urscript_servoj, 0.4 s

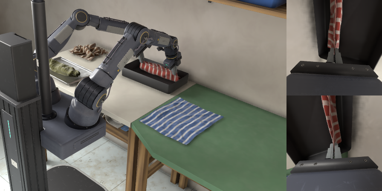R joints -12 53 -19 59 -7 46 -87, 706 -209 79, 39 0 -92, 92 0 39, 3. L joints -12 62 18 54 -51 58 -50, 695 26 81, 39 0 -92, -92 0 -39, 3. Torso joints 417. Base. Camera -837 -1174 919, 69 53 -49, 63 -77 7
servoj([-0.2038, 0.9297, -0.3265, 1.0315, -0.1183, 0.8104, -1.5233]) # right
rq_move(248) # right
servoj([-0.2111, 1.0837, 0.3198, 0.9360, -0.8822, 1.0119, -0.8769]) # left
rq_move(248) # left
set_torso([0.417])
set_base([0.000, 0.000, 0.0000])

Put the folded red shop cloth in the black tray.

servoj([-0.1988, 0.9254, -0.3233, 1.1065, -0.1212, 0.8173, -1.5206]) # right
rq_move(255) # right
servoj([-0.1954, 1.0802, 0.3200, 1.0156, -0.8564, 1.0180, -0.8545]) # left
rq_move(255) # left
set_base([0.000, 0.000, -0.0002])
